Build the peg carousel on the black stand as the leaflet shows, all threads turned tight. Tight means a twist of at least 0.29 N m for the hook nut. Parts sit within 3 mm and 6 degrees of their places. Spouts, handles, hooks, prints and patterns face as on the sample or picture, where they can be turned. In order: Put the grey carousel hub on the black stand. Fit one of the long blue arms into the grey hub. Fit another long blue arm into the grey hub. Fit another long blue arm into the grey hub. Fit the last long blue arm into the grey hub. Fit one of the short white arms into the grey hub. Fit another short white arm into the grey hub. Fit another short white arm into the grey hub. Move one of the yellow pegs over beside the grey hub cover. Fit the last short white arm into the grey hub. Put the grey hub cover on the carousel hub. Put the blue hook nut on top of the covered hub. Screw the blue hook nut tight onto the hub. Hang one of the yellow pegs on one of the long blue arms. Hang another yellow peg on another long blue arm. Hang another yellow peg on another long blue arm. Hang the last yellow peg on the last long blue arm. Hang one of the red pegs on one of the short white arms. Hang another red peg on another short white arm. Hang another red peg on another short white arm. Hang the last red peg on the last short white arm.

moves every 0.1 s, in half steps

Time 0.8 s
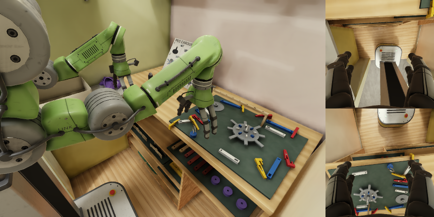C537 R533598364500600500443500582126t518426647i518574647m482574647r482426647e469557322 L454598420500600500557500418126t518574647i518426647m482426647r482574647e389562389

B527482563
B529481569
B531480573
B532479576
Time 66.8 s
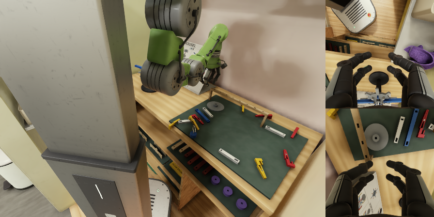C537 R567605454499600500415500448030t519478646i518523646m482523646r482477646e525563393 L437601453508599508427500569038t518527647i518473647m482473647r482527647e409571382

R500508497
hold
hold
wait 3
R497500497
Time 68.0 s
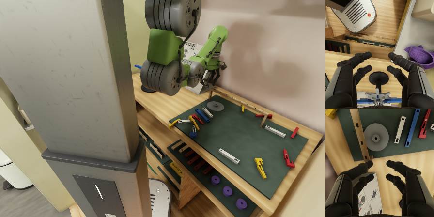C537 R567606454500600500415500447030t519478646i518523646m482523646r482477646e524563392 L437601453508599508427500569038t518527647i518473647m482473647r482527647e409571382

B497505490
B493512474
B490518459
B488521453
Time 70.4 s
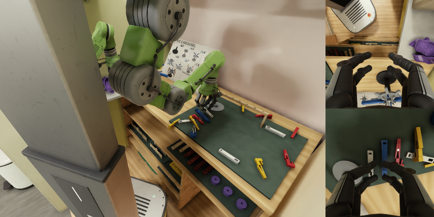C537 R557626420500600500408500461012t519485645i518514645m482514645r482486645e505575364 L440601451509599507438500579038t518527647i518473647m482473647r482527647e402571385

R486520485
R492514491
R496508495
hold
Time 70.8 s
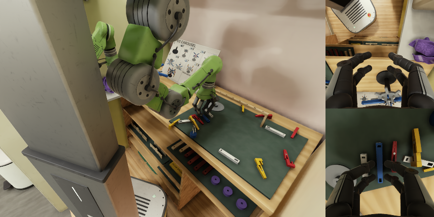C537 R555629418500600500408500461020t519482646i518518646m482518646r482482646e502577362 L440601451509599507438500579038t518527647i518473647m482473647r482527647e402571385

hold
hold
hold
R499510497498498499500
R499520497
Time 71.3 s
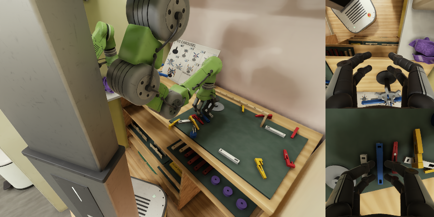C537 R555631418500600499408500460020t519482646i518518646m482518646r482482646e503577362 L440601451509599507438500579038t518527647i518473647m482473647r482527647e402571385

R498520499
R498514499
R498508499
R499504497
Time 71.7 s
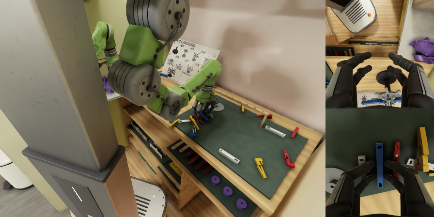C537 R555634418500600499408500460020t519482646i518518646m482518646r482482646e502578362 L440601451509599507438500579038t518527647i518473647m482473647r482527647e402571385

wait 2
Rt500502500i500498500m500498500r500502500
Rt500504500i500496500m500495500r500504500
hold
Rt499504500i500496500m500496500r500505500
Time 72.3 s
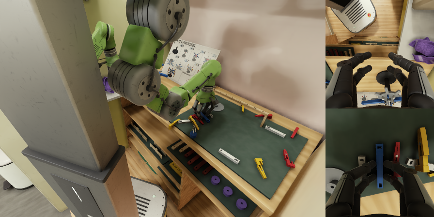C537 R555634418500600500408500460014t519485646i518516646m482515647r482484647e502578362 L440601451509599507438500579038t518527647i518473647m482473647r482527647e402571385

Rt499505498i500492497m500492497r500509497
Rt500516492i500476488m500476488r500525488
Rt500525485i500464478m500464477r500536477
Rt500522488i500468482m500467481r500532481
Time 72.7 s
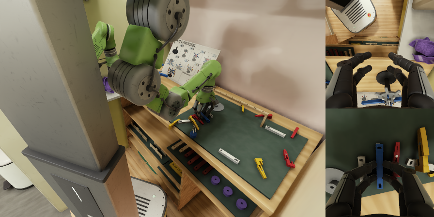C537 R555634417500600499408500460009t518488645i518513645m482512645r482487645e502578362 L440601451509599507438500579038t518527647i518473647m482473647r482527647e402571385

Rt500521489i500469483m500469482r500530482
Rt500521489i500468482m500468481r500531482
Rt500522488i500468481m500467480r500532481
R498496499
R499480502
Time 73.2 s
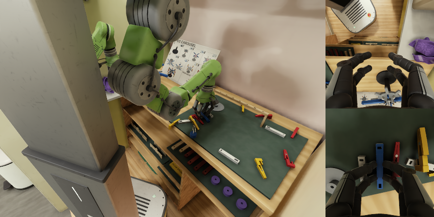C537 R555633418500600499408500460009t518488645i518513645m482512645r482488645e502578362 L440601451509599507438500579038t518527647i518473647m482473647r482527647e402571385

R499464509
R496462530
R489464554500502500500
R468472579500510500500
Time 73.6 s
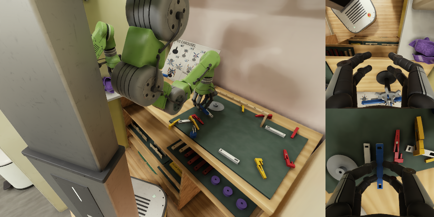C537 R553625426500600499408500462009t518488645i518513645m482512645r482488645e505576366 L440601451509599507438500579038t518527647i518473647m482473647r482527647e402571385

R446478593500520500500
R423476589500530500500
R404472578502536501500
R390466561502540501500
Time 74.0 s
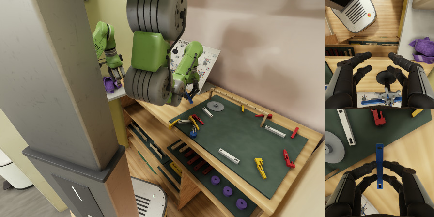C537 R535620445500600499401500484009t518488645i518513645m482512645r482488645e506575376 L440601452509599507438500579038t518527647i518473647m482473647r482527647e402571385

R385460547502542501500
R384456537502542501500
R382454536502540501500
R385452539502540501500
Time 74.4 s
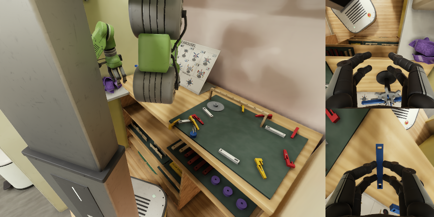C537 R510611454501600499401501515009t518488645i518513645m482512645r482488645e501573381 L440601451509599507438500579038t518527647i518473647m482473647r482527647e402571385

R389452544501542503500
R395452557501542503500
R403452568501540503500
R406452575502540501500
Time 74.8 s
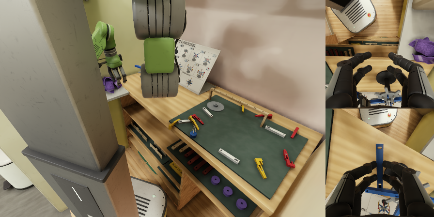C537 R487601468501600499411501545009t518488645i518513645m482512645r482488645e495567394 L440601452509599507438500579038t518527647i518473647m482473647r482527647e402571385

R408456574502538501500
R416472565502528501500
R431490555502520501500
R455508538
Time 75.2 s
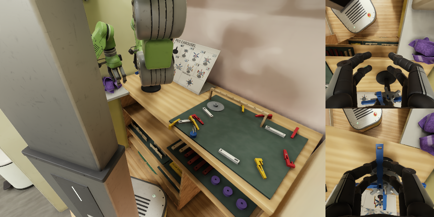C537 R470596482501600499421501562009t518488645i518513645m482512645r482488645e486560411 L440601452509599507438500579038t518527647i518473647m482473647r482527647e402571385

R477518524
R492522509
R499516502
R501508498
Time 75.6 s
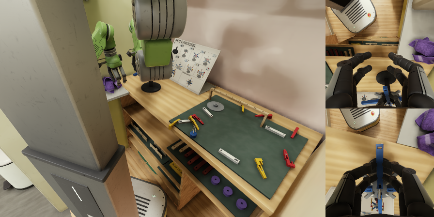C537 R468601484500600499421501562009t518488645i518513645m482512645r482488645e484563414 L440601451509599507438500579038t518527647i518473647m482473647r482527647e402571385

R503502499502500501500
hold
hold
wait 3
R500498496
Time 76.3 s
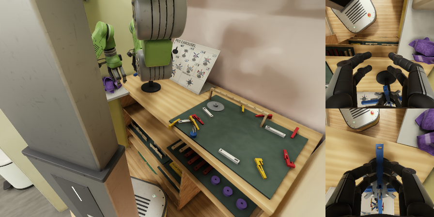C537 R468601484500600500421500562009t518488645i518513645m482512645r482488645e485564414 L440601451509599507438500579038t518527647i518473647m482473647r482527647e402571385

hold
Ri499467480m499467480r499532481
R501498498
hold
Ri499467481m499467480r499532482
hold
R502498497
hold
R502498497
R502498497t501522489i499467481m499467481r499531482
Ri499468481m499467481r499531482
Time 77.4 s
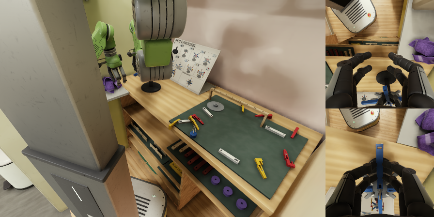C537 R468601484500600500421500562008t519488645i518513645m482512645r482488645e485564413 L440601451509599507438500579038t518527647i518473647m482473647r482527647e402571385

Ri499468481m499467481r499531482
Rt500521489i499468481m499468481r499531482
Ri499468482m499468482r499531483
Rt500520489i499469482m499469482r499530483
Ri499469482m499469482r499530483
Rt500520490i499470483m499470483r499529484
Ri499470483m499470483r499529484
Ri499469482m499469482r499530483
Ri499469483m499470483r499529484
Ri499470483m499470483r499529484
R502500497499500502500
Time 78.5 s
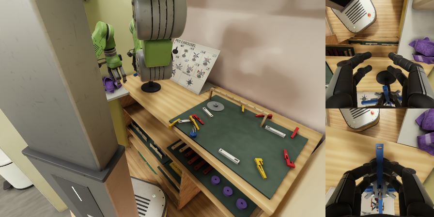C537 R468601484500600500421500562009t519488645i518513645m482512645r482487645e485564413 L440601451509599507438500579038t518527647i518473647m482473647r482527647e402571385

R504504498498498503500
R504508498
R502512497500498500500i499470483m499470483r499529484
R501512498i499470483m499470483r499529484e500502500
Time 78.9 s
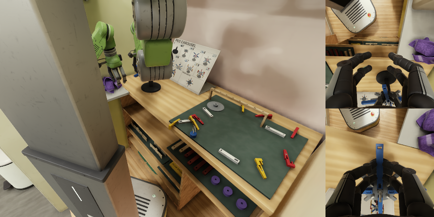C537 R469603484499600499420500561009t519488645i518513645m482512645r482487645e485565413 L440601452509599507438500579038t518527647i518473647m482473647r482527647e402571385

R501510498i499470483m499470483r499529485e500500500
R502508497i499470483m499470483r499529484e500502500
Ri499470483m499470483r499529484e500502500
Rt500519490i499470483m499471483r499529484
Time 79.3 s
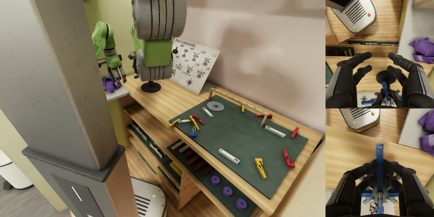C537 R469605484499600499420500561009t519488645i518513645m482512645r482487645e485565413 L440601452509599507438500579038t518527647i518473647m482473647r482527647e402571385

R501498498i499471483m499471483r499529484
Ri499471484m499471484r499529485
Rt500510495i499484493m499484493r499515493
R501500498t501500500i500499500m500499500r500501500
Rt500499500i500501500m500501500r500499500
Rt500499500i500502500m500502500r500499500
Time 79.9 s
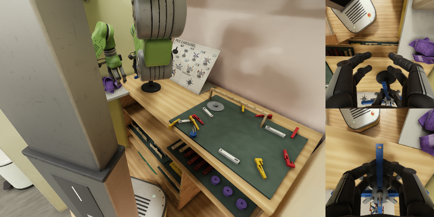C537 R468605484499600499420500561013t519486646i518515646m482514646r482485646e485565413 L440601451509599507438500579038t518527647i518473647m482473647r482527647e402571385

Rt500499500i500502500m500502500r500499500
Rt500498500i500502500m500502500r500498500
R502488497t500490500i500509500m500510500r500490500
R503468495t499485500i500514500m500515500r500485500
R516456488t499485501i500515501m500515501r500485501
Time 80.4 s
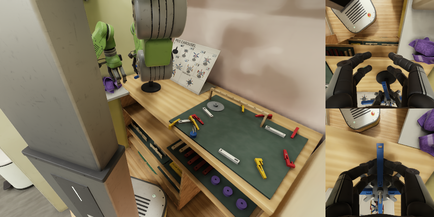C537 R469602484499600499420500560029t519477646i518522646m482522646r482478646e485563413 L440601452509599507438500579038t518527647i518473647m482473647r482527647e402571385

R537456475
R564470461499494502500m500505500
R591494447500488500500r500498500
R609514436498482499500t500499500
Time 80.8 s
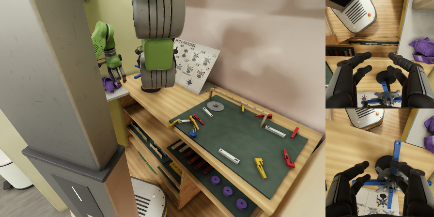C537 R482596477498600500418499557048t518468647i518532647m482531646r482468647e492561405 L440601452509599507438500579038t518527647i518473647m482473647r482527647e402571385

R617526434498476499500m500501500
R616536436498472499500
R615540437498468499500
R616542440499468497500
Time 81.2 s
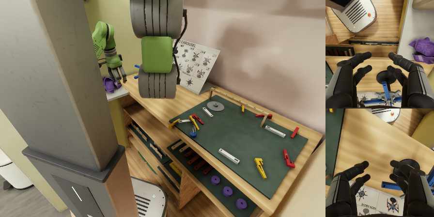C537 R507603463498600499408499539048t518468647i518532647m482532646r482468647e501566391 L440601451509599507438500579038t518527647i518473647m482473647r482527647e402571385

R618544441499468497500
R616546440498468499500
R614544439500470500500
R614542435501470498500
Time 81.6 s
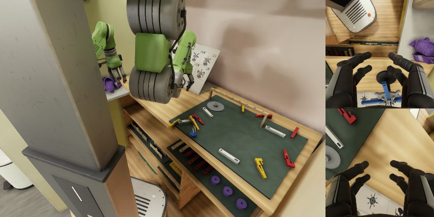C537 R532612450498600499401498516049t518468647i518532647m482532646r482468647e507571382 L440601451509599507438500579038t518527647i518473647m482473647r482527647e402571385

R611540428499468497500
R605536422499468497500
R600532415501470498500
R595526407501470498500
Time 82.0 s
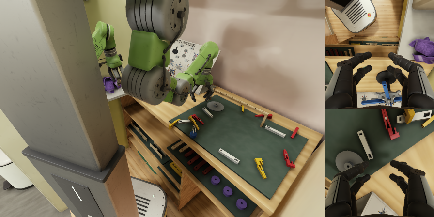C537 R556621433499600499400498493049t518468647i518532647m482532646r482468647e511573374 L440601451509599507438500579038t518527647i518473647m482473647r482527647e402571385

R591524400499470497500
R585522394499470497500
R579520388499468497500
R568518382499468497500
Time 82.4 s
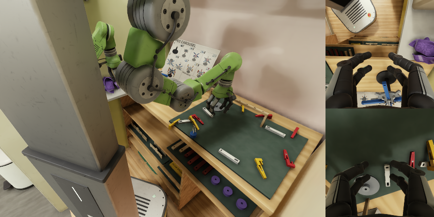C537 R575625411499600500405499470049t518468647i518532647m482532646r482468647e513573368 L440601451509599507438500579038t518527647i518473647m482473647r482527647e402571385

R555514377499468497500
R531504375499470497500
R502494374498470499500
R475484377498470499500
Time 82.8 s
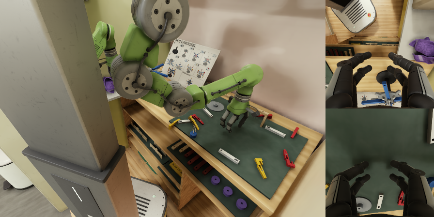C537 R582627384499600500414500449049t518468647i518532647m482532646r482468647e509573361 L440601451509599507438500579038t518527647i518473647m482473647r482527647e402571385

R450478379498470499500
R441482387498474499500
R440492400497482501500
R451506425499490502500
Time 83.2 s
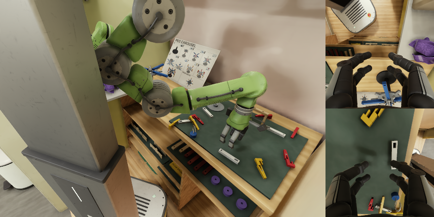C537 R571623360500600500425501434049t518468647i518532647m482532646r482468647e495569357 L440601451509599507438500579038t518527647i518473647m482473647r482527647e402571385

R469520454499496502500
R483526474497498501500
R491524488
R497514494
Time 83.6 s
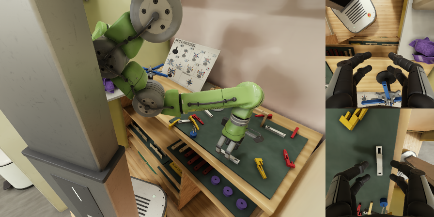C537 R566628353500600500427500432049t518468647i518532647m482532646r482468647e490570358 L440601451509599507438500579038t518527647i518473647m482473647r482527647e402571385

hold
R498500499
hold
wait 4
R497500501
